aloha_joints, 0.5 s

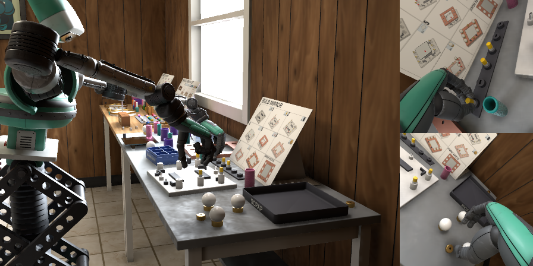R joints 25 109 -31 125 80 -34 27, 443 -362 916, 0 0 -100, 99 17 0, 44, tips 15 17 124, 23 76 126, 7 76 125, -10 40 66, -21 39 60. L joints 80 33 -83 54 95 -44 -26, 682 186 801, 0 -1 -100, -77 64 0, 5, tips 15 -36 125, 24 -56 126, 6 -56 126, -10 -41 66, -21 -39 60. Torso joints 226. Base. Camera 125 -1491 1222, 28 94 -19, 96 -28 -1
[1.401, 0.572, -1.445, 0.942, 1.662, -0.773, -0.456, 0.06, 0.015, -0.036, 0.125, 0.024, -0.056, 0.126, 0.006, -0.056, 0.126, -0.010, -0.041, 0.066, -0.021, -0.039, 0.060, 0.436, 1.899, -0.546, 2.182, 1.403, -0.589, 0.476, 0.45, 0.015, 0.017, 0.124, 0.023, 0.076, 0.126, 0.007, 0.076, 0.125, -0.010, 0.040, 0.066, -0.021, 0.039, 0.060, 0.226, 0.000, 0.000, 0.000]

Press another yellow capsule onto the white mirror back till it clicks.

[1.440, 0.589, -1.479, 0.971, 1.680, -0.782, -0.433, 0.00, 0.016, -0.048, 0.122, 0.023, -0.049, 0.123, 0.006, -0.051, 0.123, -0.010, -0.041, 0.062, -0.020, -0.039, 0.056, 0.435, 1.898, -0.547, 2.181, 1.402, -0.588, 0.476, 0.46, 0.015, 0.018, 0.124, 0.023, 0.077, 0.125, 0.007, 0.076, 0.125, -0.010, 0.040, 0.066, -0.021, 0.040, 0.059, 0.226, 0.000, 0.000, 0.000]
